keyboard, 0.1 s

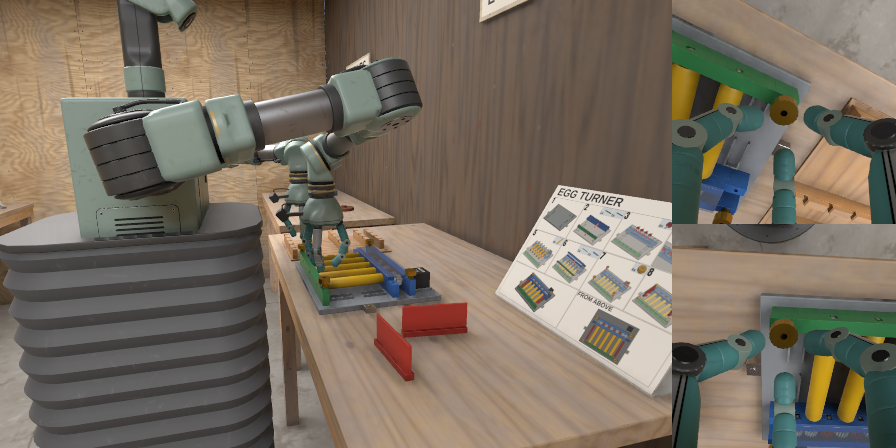R -35 279 901, 0 100 0, 22 0 97, 35, tips 0 -25 147, 22 13 146, -22 13 146. L -108 279 1202, 0 100 0, -94 0 35, 35, tips 0 26 147, 22 -13 146, -22 -13 146. Base. Camera 387, 0 21 98, 100 2 0

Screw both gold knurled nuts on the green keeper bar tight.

R> f3 L> f4
